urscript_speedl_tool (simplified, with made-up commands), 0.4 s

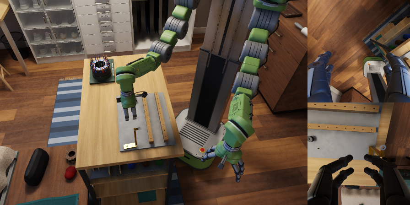R -116 898 745, 0 100 0, 23 0 -97, 26, tips 18 -21 146, 18 21 147, -18 21 147, -18 -21 147. L 278 870 453, 0 100 0, -82 0 57, 126, tips 18 74 147, 18 -74 147, -18 -74 147, -18 74 147. Base. Camera 1908, 0 74 68, 100 0 0

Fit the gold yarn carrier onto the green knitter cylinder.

right: speedl(in_tool([-0.001, 0.007, 0.002, 0.01, 0.00, 0.00]), a=5)
right: rq_move(202)
right: set_thumb([0.000, 0.000, 0.000])
right: set_index([0.000, 0.000, 0.000])
right: set_middle([0.000, 0.000, 0.000])
right: set_ring([0.000, 0.000, 0.000])
left: speedl(in_tool([0.007, -0.006, 0.005, 0.00, 0.00, 0.00]), a=5)
left: rq_move(0)
left: set_thumb([0.000, 0.000, 0.000])
left: set_index([0.000, 0.000, 0.000])
left: set_middle([0.000, 0.000, 0.000])
left: set_ring([0.000, 0.000, 0.000])
set_base([0.127, 0.099, 0.010])
